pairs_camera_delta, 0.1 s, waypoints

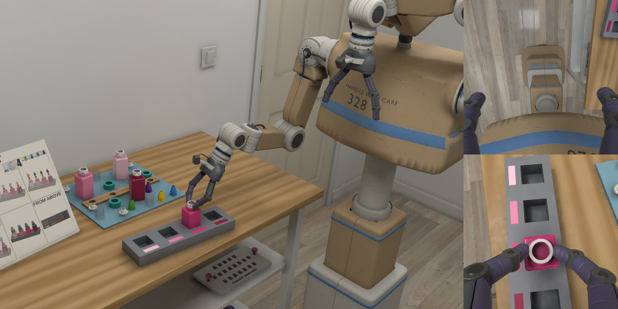R -118 144 1644, -52 85 9, -52 -40 76, 24, tips 0 -20 146, 0 20 147. L 300 -123 1363, -7 90 44, -72 -35 61, 126, tips 0 75 146, 0 -74 147. Base. Camera 973, 7 -90 -44

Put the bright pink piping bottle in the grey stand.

R: position x=-1 y=-11 z=-4 rotation rx=-0.3 ry=+0.0 rz=-0.2 grip=+12 thumb thumb_x=+0 thumb_y=-7 thumb_z=+0 index index_x=+0 index_y=+7 index_z=+0 | L: position x=+0 y=+0 z=+0 rotation rx=+0.0 ry=+0.0 rz=+0.1 | base forward=+0 left=+0 turn_left=+0.0
